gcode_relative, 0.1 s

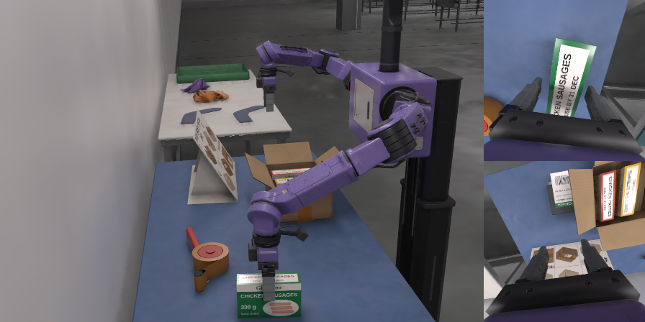R 400 -350 320, 0 0 -100, 0 100 0, 63. L 514 513 82, -1 0 -100, 8 100 0, 84. Base. Camera 635 1596 822, -6 -94 -35, -100 8 -4

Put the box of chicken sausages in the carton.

G4 P0
